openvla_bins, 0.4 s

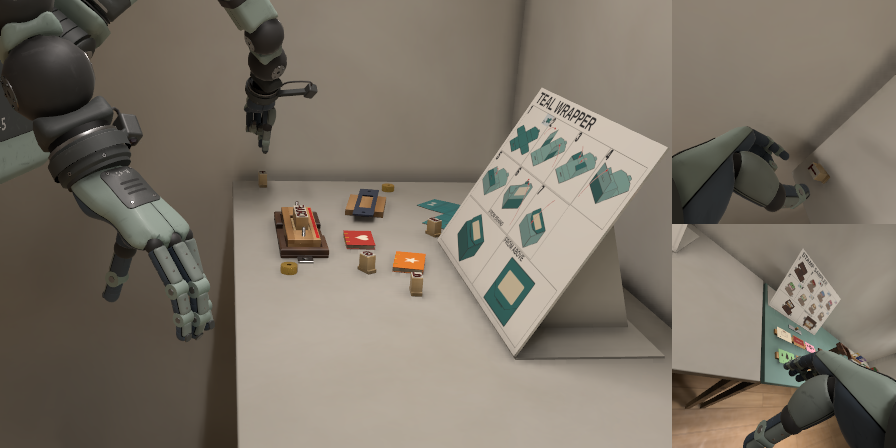R -149 67 687, -4 95 32, 85 20 -48, 81, tips 13 -10 103, 18 89 104, 3 90 105, -11 90 102. L -144 -157 1648, -6 95 30, 24 31 -92, 24, tips 13 -14 104, 12 -64 106, 6 -37 62, -8 -34 55. Base. Camera 461, 4 -95 -31

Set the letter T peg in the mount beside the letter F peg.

128 128 128 128 128 128 255 128 128 128 128 128 128 128 128 128 128 128 128 126 144 137 127 131 130 76 128 128 128 128 128 128 128 128 128 128 128 128 128 128 128
